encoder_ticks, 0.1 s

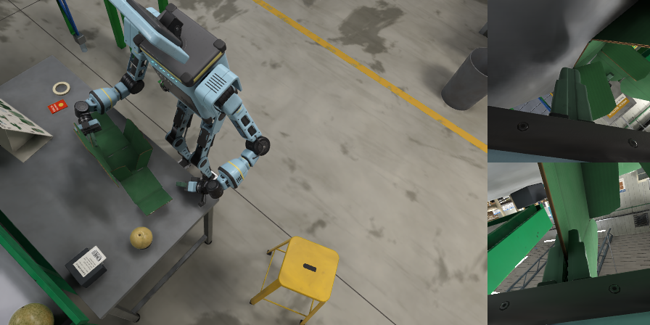R joints 30 8 2 86 86 -72 110, 526 -125 107, 37 92 -13, -91 39 12, 2. L joints -2 39 5 102 104 -63 37, 361 293 27, 37 -83 -42, 61 -12 78, 0. Torso joints 480. Base. Camera 772 908 1647, -40 -25 -88, -67 74 9
2390,2143,2066,3031,3031,1229,3304,2,2021,2496,2109,3211,3233,1336,2471,0,480,0,0,2048

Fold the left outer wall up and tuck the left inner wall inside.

2389,2143,2066,3034,3028,1231,3302,0,2129,2492,2055,3140,3216,1325,2490,0,480,0,0,2048
